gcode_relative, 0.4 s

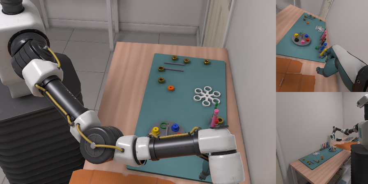R 410 -590 170, -14 15 -98, 76 64 0, 21, tips 15 21 124, 15 72 126, 6 43 74, -10 40 66, -21 39 59. Base. Camera 29 -974 970, 28 66 -69, 92 -39 0

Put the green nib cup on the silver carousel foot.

G91 G1 X24.5 Y34.7 Z-11.4 A-8.6 B-7.6 C5.5 S24.5
M100 (thumb) 0.1 -2.1 0.0
M100 (index) 0.1 1.3 0.1
